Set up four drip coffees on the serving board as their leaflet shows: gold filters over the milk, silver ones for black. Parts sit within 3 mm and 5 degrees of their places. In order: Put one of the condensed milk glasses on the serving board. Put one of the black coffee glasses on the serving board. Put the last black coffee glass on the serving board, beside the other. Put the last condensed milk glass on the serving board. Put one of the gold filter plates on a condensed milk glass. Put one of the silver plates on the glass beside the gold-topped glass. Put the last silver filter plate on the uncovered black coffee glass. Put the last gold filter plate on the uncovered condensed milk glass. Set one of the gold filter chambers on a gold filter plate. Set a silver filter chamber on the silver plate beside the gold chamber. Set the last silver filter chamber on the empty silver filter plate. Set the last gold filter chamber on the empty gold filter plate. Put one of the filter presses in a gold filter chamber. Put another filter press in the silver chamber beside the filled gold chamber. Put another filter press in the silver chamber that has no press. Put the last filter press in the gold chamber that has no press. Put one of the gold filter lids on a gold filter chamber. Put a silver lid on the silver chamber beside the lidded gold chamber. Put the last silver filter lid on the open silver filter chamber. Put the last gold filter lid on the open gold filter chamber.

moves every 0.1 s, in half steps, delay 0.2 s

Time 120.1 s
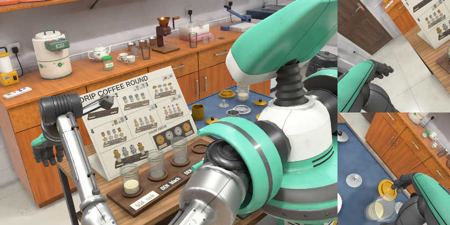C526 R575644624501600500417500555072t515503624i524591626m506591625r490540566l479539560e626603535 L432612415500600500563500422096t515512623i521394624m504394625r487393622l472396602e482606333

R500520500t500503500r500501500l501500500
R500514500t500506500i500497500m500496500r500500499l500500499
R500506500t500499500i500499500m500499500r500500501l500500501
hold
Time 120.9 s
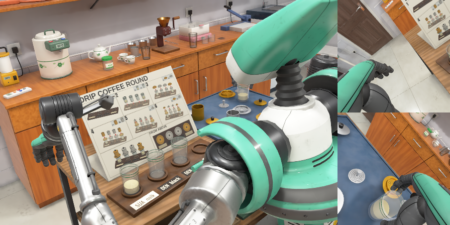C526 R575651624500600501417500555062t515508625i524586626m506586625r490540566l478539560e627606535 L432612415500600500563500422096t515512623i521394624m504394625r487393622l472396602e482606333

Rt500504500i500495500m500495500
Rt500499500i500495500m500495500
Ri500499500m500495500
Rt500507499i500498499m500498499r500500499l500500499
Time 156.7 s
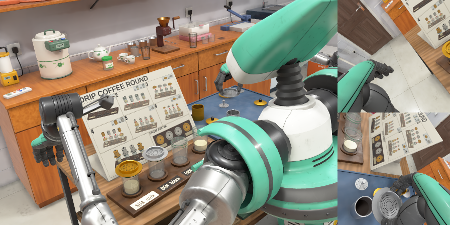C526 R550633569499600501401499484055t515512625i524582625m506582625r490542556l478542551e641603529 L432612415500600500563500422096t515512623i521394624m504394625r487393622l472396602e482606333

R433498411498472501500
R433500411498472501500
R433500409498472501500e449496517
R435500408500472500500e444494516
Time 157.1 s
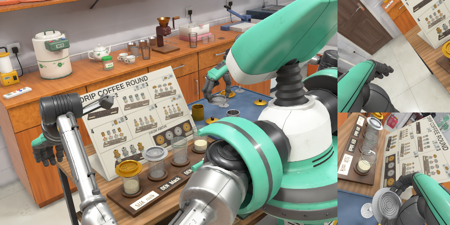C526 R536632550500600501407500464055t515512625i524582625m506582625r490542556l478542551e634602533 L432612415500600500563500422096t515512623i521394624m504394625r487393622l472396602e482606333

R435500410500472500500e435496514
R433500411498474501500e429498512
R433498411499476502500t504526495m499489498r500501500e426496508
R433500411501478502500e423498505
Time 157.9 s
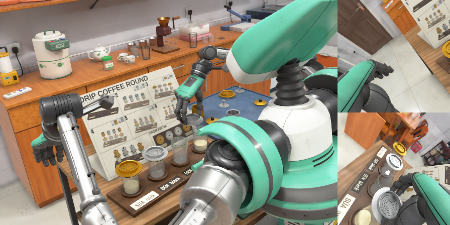C526 R508632512500600500427500432055t516512625i524582625m506582625r490543556l478542551e605601538 L432612415500600500563500422096t515512623i521394624m504394625r487393622l472396602e482606333

R466502453501494502500
R483502476
R496500493500498500500t501525495m500489498
R502498499
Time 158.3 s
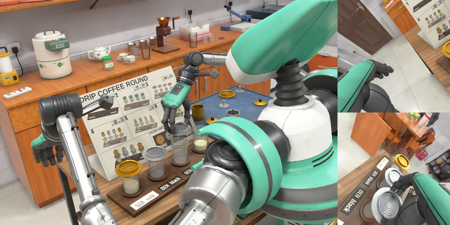C526 R498633499500600500432500426055t516512625i524582625m506582625r490543556l478542551e592600536 L432612415500600500563500422096t515512623i521394624m504394625r487393622l472396602e482606333

hold
R500502500
R501518502
R502534501
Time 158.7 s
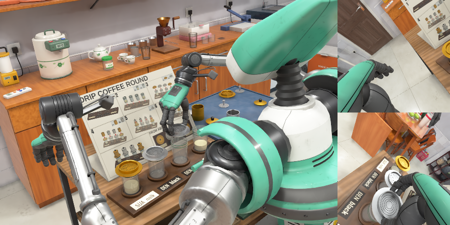C526 R497633498500600500433500426055t515512625i524582625m506582625r490543556l478542551e591600536 L432612415500600500563500422096t515512623i521394624m504394625r487393622l472396602e482606333

R502536501
R502530501
R502522501
R502516499
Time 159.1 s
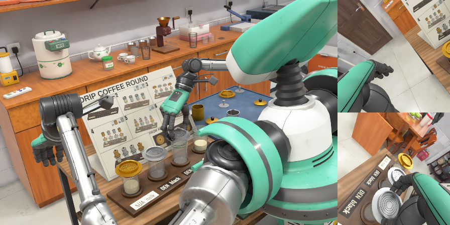C526 R497638498500600500433500426055t515512625i524582625m506582625r490543556l478542551e592603536 L432612415500600500563500422096t515512623i521394624m504394625r487393622l472396602e482606333

R500510500
R500508500t501519497i499491499m500492498
Rt500507500i500497500m500497500
R500498500t500499500i500501500m500501500
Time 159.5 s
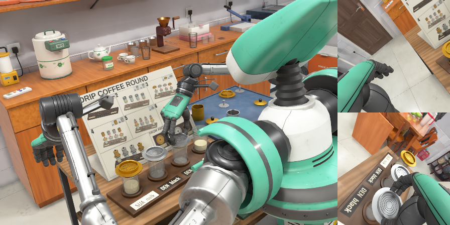C526 R497642498500600500433500426055t515512625i524582625m506582625r490543556l478542551e593604536 L432612415500600500563500422096t515512623i521394624m504394625r487393622l472396602e482606333

Rt500499500i500502500m500502500
Rt500498500i500503500m500502500
Rt500497500i500503500m500503500
Rt500493500i500505500m500506500r500499502l500499501
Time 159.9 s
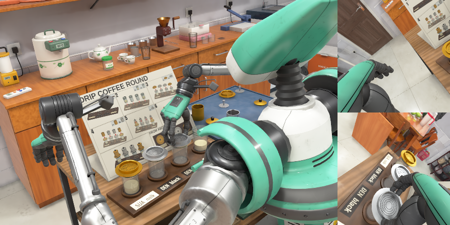C526 R497642498500600500433500426057t515511625i524583625m506583625r490543556l478542551e593605536 L432612415500600500563500422096t515512623i521394624m504394625r487393622l472396602e482606333

Ri500505500r500498503l500499504
Rt500497500i500503500r500497504l500499503
Rr500499506l501499505
hold
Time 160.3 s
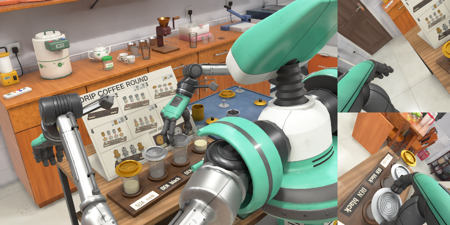C526 R497642498500600500433500426069t515505625i524588625m506588625r490542558l478541552e593605536 L432612415500600500563500422096t515512623i521394624m504394625r487393622l472396602e482606333

Rr500500504l500500503
Rl500500502
Rr500500502l501499502
Rl501500501
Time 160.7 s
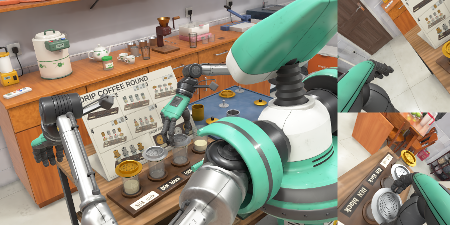C526 R497642498500600500433500426070t515504625i524589625m506589625r490540564l478540558e593605536 L432612415500600500563500422096t515512623i521394624m504394625r487393622l472396602e482606333

R502496501r500500501l500500501
R505476503500502500500e509484502
R511458511500504500500
R534460532500510500500
R559476554500514500500t500501500i500499500
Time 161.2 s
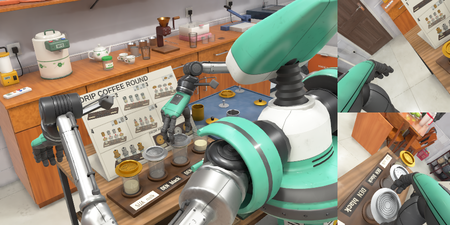C526 R498639499500600500432500426070t515504625i524589625m506589625r490540566l478539559e593603536 L432612415500600500563500422096t515512623i521394624m504394625r487393622l472396602e482606333

R576490572498520501500t500503500i499498500m500498500r500500499
R580498577498524501500t500501500i500499500m500499500r499500500e602500500
R579498580500526500500t500503500i500498500m500497500r500500499e598496493
R577498582502528499500t500499500i500501500m500501500r500500501e596500487
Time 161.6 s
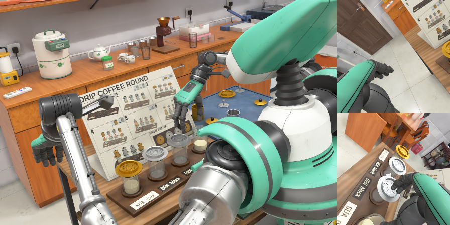C526 R510635511499600500424499435067t515506625i524588625m506588625r490540566l478539559e606602538 L432612415500600500563500422096t515512623i521394624m504394625r487393622l472396602e482606333

R574500585500530500500i500501500e584500482
R570500586499532498500
R567498589499534498500
R565500592499534498500
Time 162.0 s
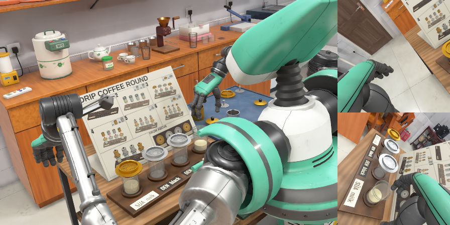C526 R526635528499600500412499452068t515505625i524588625m506589625r490540567l478539560e627602535 L432612415500600500563500422096t515512623i521394624m504394625r487393622l472396602e482607333

R560500595502534499500r500500499
R556500596502534499500
R553500599500534500500
R547500601500534500500
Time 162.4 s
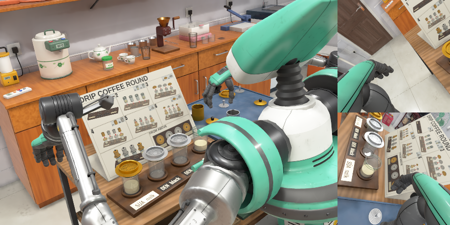C526 R540635548499600500403499476068t515505625i524589625m506589625r490540566l478539560e640603530 L432612415500600500563500422096t515512623i521394624m504394625r487393622l472396602e482606333

R541500603502532499500
R538498606502530499500e495494504
R532498607502528499500e484494509
R526502607502526499500e475496513
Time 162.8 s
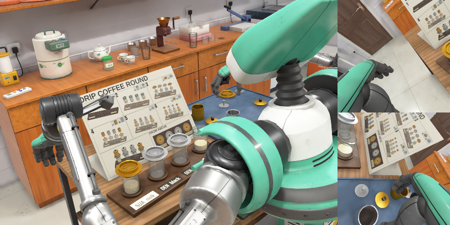C526 R549635569499600500400499499069t515505625i524589625m506589625r490540566l478539560e644603528 L432612415500600500563500422096t515512623i521394624m504394625r487393622l472396602e482606333

R518518593502522499500
R511536576502520499500
R505546546502514499500
R502548520502508499500
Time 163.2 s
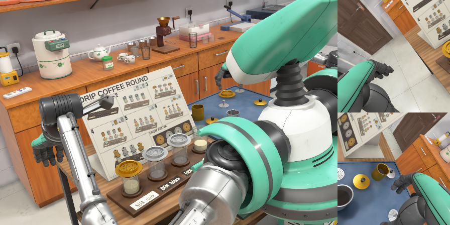C526 R555637590499600500402499517069t515505625i524589625m506589625r490540566l478539560e639602530 L432612415500600500563500422096t515512623i521394624m504394625r487393622l472396602e482606333

R501530504502504499500
R500510500
hold
hold
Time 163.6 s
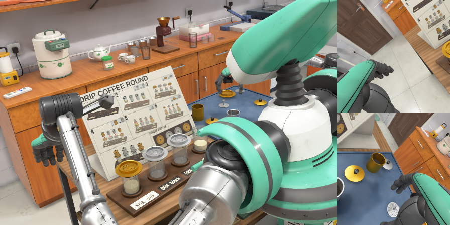C526 R555645594500600501403500523069t515505625i524589625m506589625r490540566l478539560e638604531 L432612415500600500563500422096t515512623i521394624m504394625r487393622l472396602e482606333

hold
B500499501
B497494507
B492486518
R504500499 B487475530
B483467539
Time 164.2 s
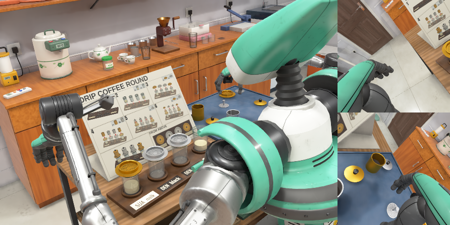C526 R554645595500600501403500522069t515505625i524589625m506589625r490540566l478539560e638604532 L432612414500600500564500423096t515512623i521394624m504394625r487393622l472396602e484606332

B481461545
B480460548
B481461547
B484466541
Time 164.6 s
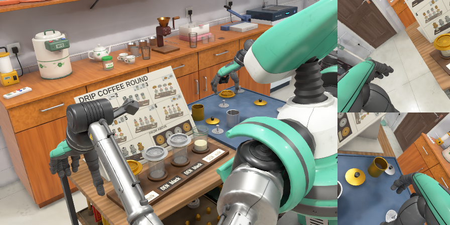C526 R550645594500600501401500512069t515505625i524589625m506589625r490540566l478539560e639604541 L448611402500600500571500430096t515512623i521394624m504394625r487393622l472396602e507606326

B487474531
B492484519
hold
hold
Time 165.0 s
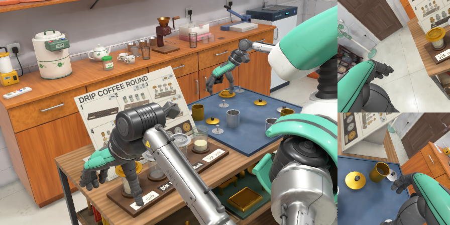C526 R545645595499600501400499500069t515505625i524589625m506589625r490540566l478539560e640604552 L466611391500600500579500439096t515512623i521394624m504394625r487393622l472396602e534606323

hold
hold
hold
hold
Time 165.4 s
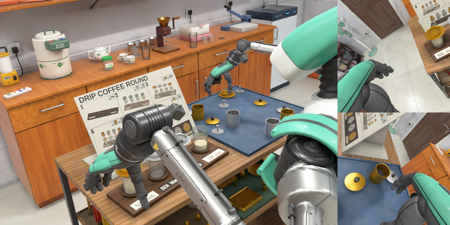C526 R543645594500600501400500499069t515505625i524589625m506589625r490540566l478539560e639604553 L467612390500600500580500440096t515512623i521394624m504394625r487393622l472396602e537606323

hold
hold
R504486515500506500500
R512472536500512500500
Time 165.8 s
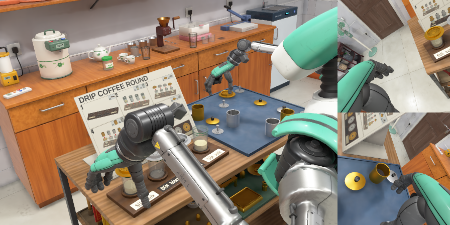C526 R544645595499600501400499499069t515505625i524589625m506589625r490540566l478539560e640604553 L468611390500600500580500440096t515512623i521394624m504394625r487393622l472396602e537606323

R519472561500522500500
R524484578500530500500
R526492584500534500500
R525494582500536500500
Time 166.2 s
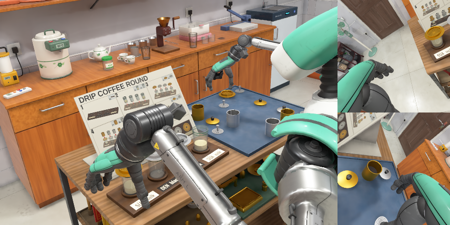C526 R546641602500600501400500507069t515505625i524589625m506589625r490540566l478539560e638604553 L468612390500600500580500440096t515512623i521394624m504394625r487393622l472396602e537606323

R524498578502538499500
R524502578502538499500
R524512578502538499500
R522522577502536499500e461492503
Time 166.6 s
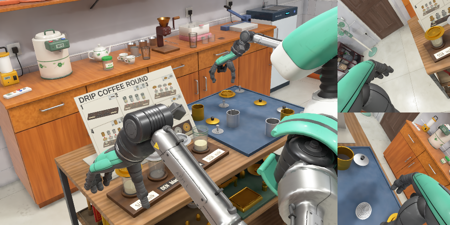C526 R552640619500600500405500533069t515505625i524589625m506589625r490540566l478539560e634603554 L468612390500600500580500440096t515512623i521394624m504394625r487393622l472396602e537606323

R520540571502534499500e459500501
R517550562502532499500
R511560540502526499500
R506552521502518499500
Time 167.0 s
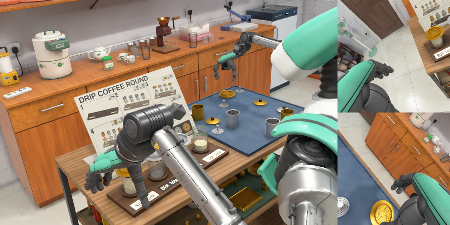C526 R556645635500600500417500556069t515505625i524589625m506589625r490540566l478539560e626602554 L468612390500600500580500440096t515512623i521394624m504394625r487393622l472396602e537606323

R502532508
hold
hold
hold
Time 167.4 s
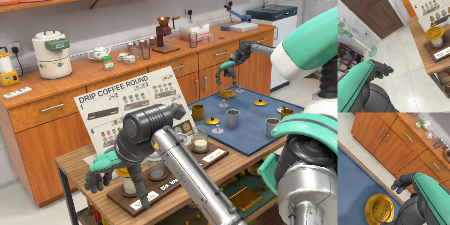C526 R558655640500600500425500567069t515505625i524589625m506589625r490540566l478539560e622606554 L468612390500600500580500440096t515512623i521394624m504394625r487393622l472396602e537606323

R502516499
R504532499t500501500i500499500m500499500
R504536499t500503500i500498500m500498500
R502530499t500501500
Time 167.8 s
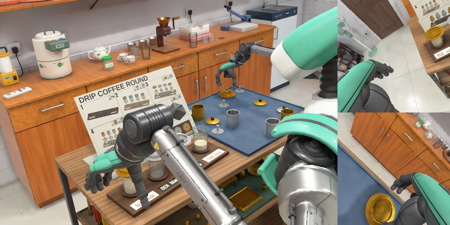C526 R558657640501600501425500567069t515505625i524589625m506589625r490540566l478539560e622606554 L468612390500600500580500440096t515512623i521394624m504394625r487393622l472396602e537606323

R502524499
R500516500t500506500i500496500m500496500r500500499l501500499
R500510500t500501500i500498500m500498500r500500501l501500500
R500508500t500502500i500498500m500498500r500500501
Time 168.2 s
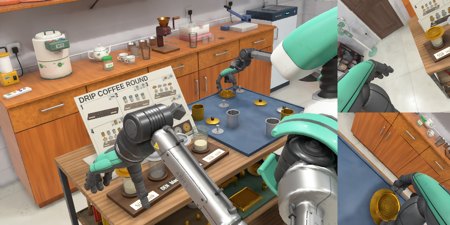C526 R559663640501600501425500567065t515507625i524587625m506587625r490540566l478539559e622609554 L468612390500600500580500440096t515512623i521394624m504394625r487393622l472396602e537606323

R500506500t500510499i500494499m500494499r500500498l500500499
R500504500t500502500i500499500m500499500r500500499l500499500
Rt500499500r500500501
Ri500502501r500500501l500500501
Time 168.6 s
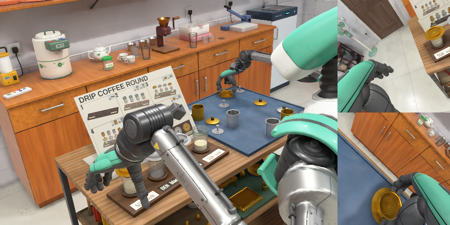C526 R559665640500600501425500567057t515510625i524583625m506583625r490540565l479539559e622610554 L468612390500600500580500440096t515512623i521394624m504394625r487393622l472396602e537606323

Rt501503499i500498500m500499500
Rt501513499i499493500m500494500r500500498l500501498
Rt501521498i499489499m500490499r500500497
Rt502525497i499488499m500489498r500500497l501500497
Rr500500497l501501498
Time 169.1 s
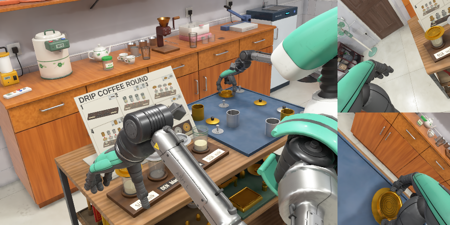C526 R559665640500600501425500567057t515510624i524583625m506583625r490540565l478539559e622610554 L468612390500600500580500440096t515512623i521394624m504394625r487393622l472396602e537606323

Rr500500497l501501498
Rr500500497l500500498
Rr500500497l500500498
hold
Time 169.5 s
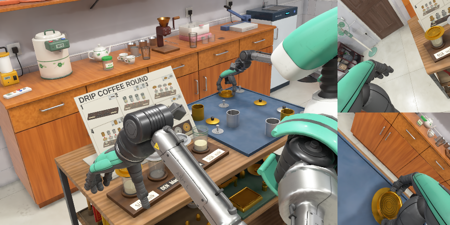C526 R559665640500600501425500567056t514511625i524582625m506582625r490540561l479540555e622610554 L468612390500600500580500440096t515512623i521394624m504394625r487393622l472396602e537606323

R500498500r500501497l500501498
R499478498
R499450496500496500500
R497422488500490500500r500501499l500501498
R493410477500484500500
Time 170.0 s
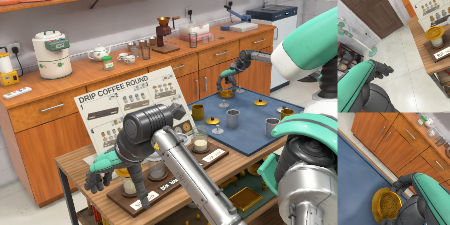C526 R559663640501600500425500567056t514511625i524582625m506582625r490541557l478541553e622610554 L468612390500600500580500440096t515512623i521394624m504394625r487393622l472396602e537606323

R488408458500478500500
R480416437498474501500r499501499e539468499
R473430420498472501500
R470446407498472501500
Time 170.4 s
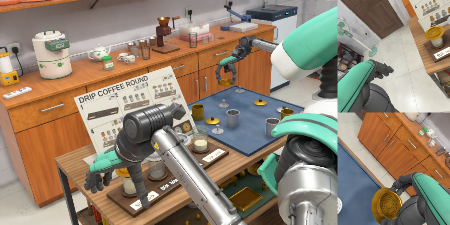C526 R557646635500600501419499558055t514511625i524582625m506582625r490542556l478542551e627604554 L468612390500600500580500440096t515512623i521394624m504394625r487393622l472396602e537606323

R466464400498468499500
R464478396498466499500
R464490394498464501500
R463496392498464501500
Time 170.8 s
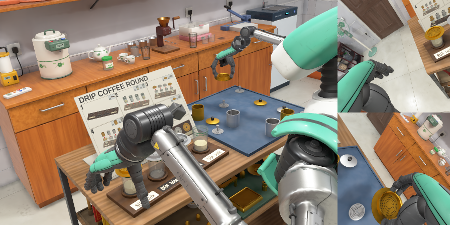C526 R551634617500600501408500540055t514511625i524582625m506582625r490542556l478542551e636601554 L468612390500600500580500440096t515512623i521394624m504394625r487393622l472396602e537606323

R463498392498462501500
R463500392498462501500e506496498
R461502392498462501500
R461500392498462501500
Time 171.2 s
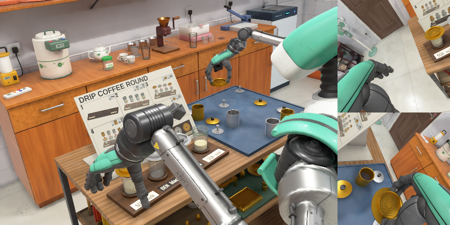C526 R543632595500600501401500515055t514511625i524582625m506582625r490542556l478542551e640602553 L468612390500600500580500440096t515512623i521394624m504394625r487393622l472396602e537606323

R463502390498462499500
R463500392498464501500
R463500392498464501500
R464500394498466501500e470496504
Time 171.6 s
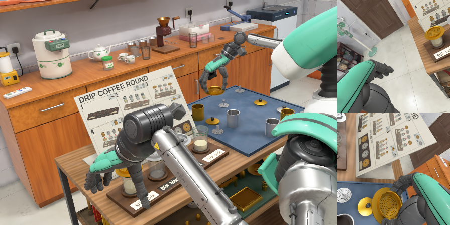C526 R536632572500600501401500488055t514511625i524582625m506582625r490542556l478542551e638601553 L468612390500600500580500440096t515512623i521394624m504394625r487393622l472396602e537606323

R464500394500466500500
R464500394500468500500
R464498394498472501500
R464500396498474499500
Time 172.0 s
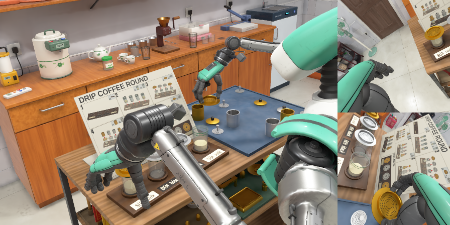C526 R528633550500600501407500463055t514511625i524582625m506582625r490542556l478542551e632601554 L468612390500600500580500440096t515512623i521394624m504394625r487393622l472396602e536607323

R466500402500478500500e451494497
R469500411500482500500e451494495
R476500428498486501500e459496495
R482504445498490501500e470500496
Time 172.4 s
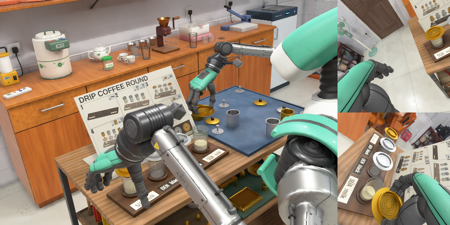C526 R520633528500600501416500446055t514511625i524582625m506582625r490542556l478542551e621601554 L468612390500600500580500440096t515512623i521394624m504394625r487393622l472396602e536607323

R491500469
hold
hold
hold
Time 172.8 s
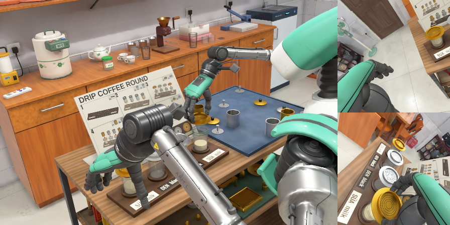C526 R516633516500600500420500440055t514511625i524582625m506582625r490542556l478542551e614600553 L468612390500600500580500440096t515512623i521394624m504394625r487393622l472396602e537606323

hold
hold
R501518502
R501536502
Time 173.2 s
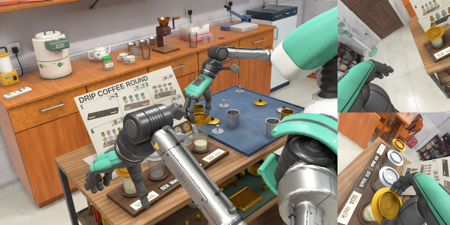C526 R516633516500600500420500440055t514511625i524582625m506582625r490542556l478542551e614600553 L468612390500600500580500440096t515512623i521394624m504394625r487393622l472396602e537606323

R502538501
R502530499
R502520499
R500516500
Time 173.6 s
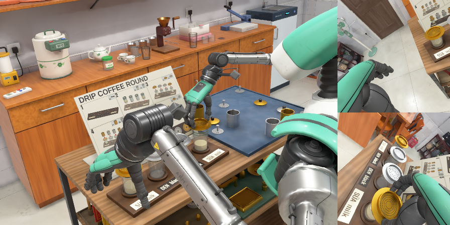C526 R517639517500600500420500440055t514511625i524582625m506582625r490542556l478542551e615603554 L468612390500600500580500440096t515512623i521394624m504394625r487393622l472396602e537606323

R500512500
R500508500t501518498i499492499m500493499r500501500
Rt500506500i500497500m500497500r500501500
Rt500499500i500501500m500501500r500499500
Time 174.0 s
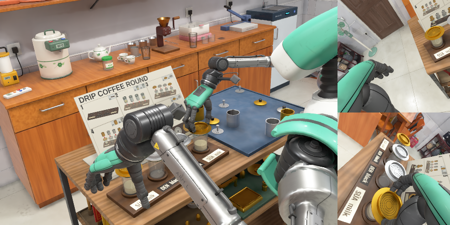C526 R517643516500600500420500440056t514511625i524582625m506582625r490542556l478542551e616604554 L468612390500600500580500440096t515512623i521394624m504394625r487393622l472396602e537606323

Rt500499500i500502500m500502500r500499500
Rt500498500i500503500m500502500
Rt500497500i500503500m500503500
Rt500494500i500506500m500506500r500500501l500499501
Ri499507500m500507500r500498503
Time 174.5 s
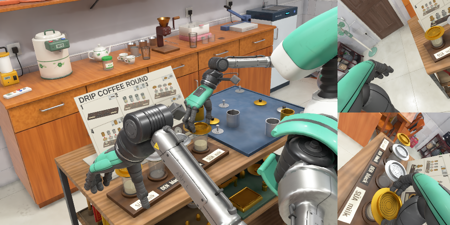C526 R517643516499600500420500440058t514509625i524583625m506583625r490542556l478542551e616604554 L468612390500600500580500440096t515512623i521394624m504394625r487393622l472396602e537606323

Rt501497500i499504500m500507500r500499506l501498505
Ri500501500r500499504l501499504
R500498500i500499500m500500501l501499506
Rm500498501r500500502
